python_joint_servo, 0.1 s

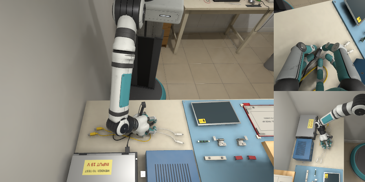R joints -2 88 52 35 70 -38, 608 153 826, -39 52 -76, 90 39 -20, 36, tips 0 -26 147, 25 -8 147, 16 21 147, -13 22 146, -24 -8 146. Torso joints 860. Base. Camera 878 130 1525, -55 -11 -82, -20 98 0
arm.servo_j([-0.032, 1.533, 0.906, 0.603, 1.229, -0.666])
arm.gripper.move(0.036)
arm.move_thumb(0.000, -0.026, 0.147)
arm.move_index(0.025, -0.008, 0.147)
arm.move_middle(0.016, 0.021, 0.147)
arm.move_ring(-0.013, 0.022, 0.146)
arm.move_little(-0.024, -0.008, 0.146)
torso.move(0.860)
base.move(0.000, 0.000, 0.000)

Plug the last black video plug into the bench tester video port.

arm.servo_j([-0.027, 1.546, 0.891, 0.598, 1.234, -0.666])
arm.gripper.move(0.025)
arm.move_thumb(0.000, -0.023, 0.145)
arm.move_index(0.020, -0.006, 0.144)
arm.move_middle(0.013, 0.018, 0.145)
arm.move_ring(-0.013, 0.017, 0.144)
arm.move_little(-0.020, -0.007, 0.145)
